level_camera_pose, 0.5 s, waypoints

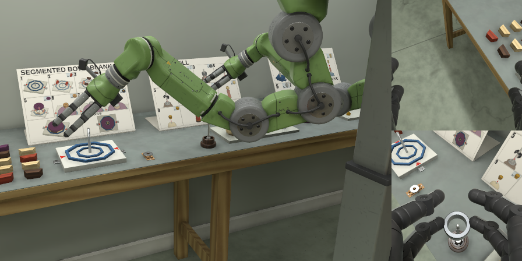R 55 373 1520, -76 61 20, 25 0 97, 26, tips 18 -21 147, 18 21 147, -18 22 147, -18 -23 147. L -312 348 1040, -74 67 2, 3 0 100, 126, tips 18 74 147, 18 -74 147, -18 -74 147, -18 74 147. Base. Camera 603, 1 34 94, 100 -2 0
R514593630424561520525500597026t500500500i500500500m500500500r500500500 L422587510426567502503500600126t500500500i500500500m500500500r500500500 B500500500

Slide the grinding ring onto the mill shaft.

R512622630424562519525500597026m500486496r500515496
